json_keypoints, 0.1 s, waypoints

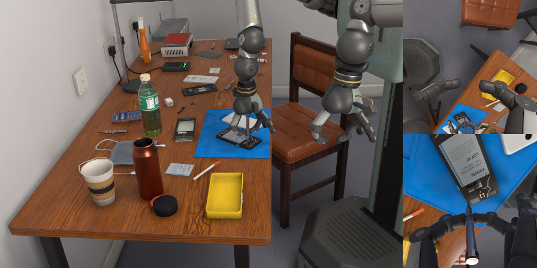R 496 -94 60, 0 0 -100, -100 -5 0, 5, tips 0 -13 129, 23 81 144, 0 10 131, -23 81 144. L 473 287 217, 18 1 -98, 98 -2 18, 26, tips 0 23 129, 23 -102 129, 0 -21 131, -23 -102 129. Base. Camera 1066 996 770, -30 -81 -49, -92 39 -8
{"right": {"points": [496.3, -93.4, 180.3, 508.9, -93.3, 60.3, 483.8, -94.4, 60.3], "thumb": [0.0, -12.9, 128.6], "index": [23.0, 81.0, 144.3], "middle": [0.0, 9.9, 130.8], "ring": [-23.0, 81.0, 144.3]}, "left": {"points": [451.0, 286.6, 335.2, 495.8, 287.0, 221.5, 450.5, 287.9, 213.0], "thumb": [0.0, 23.1, 129.1], "index": [23.0, -102.4, 129.1], "middle": [0.0, -20.7, 131.1], "ring": [-23.0, -102.3, 129.3]}, "base": [0.0, 0.0, 0.000]}

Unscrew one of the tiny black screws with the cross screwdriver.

{"right": {"points": [496.0, -95.7, 178.6, 503.0, -89.4, 58.5, 488.5, -103.2, 58.6], "thumb": [0.0, 7.2, 114.6], "index": [23.0, 81.5, 143.9], "middle": [0.0, -24.1, 95.9], "ring": [-23.0, 81.5, 143.9]}, "left": {"points": [451.5, 287.8, 335.1, 495.9, 287.1, 221.3, 450.1, 287.8, 212.9], "thumb": [0.0, 23.6, 129.2], "index": [23.0, -102.1, 129.1], "middle": [0.0, -20.9, 131.0]}}
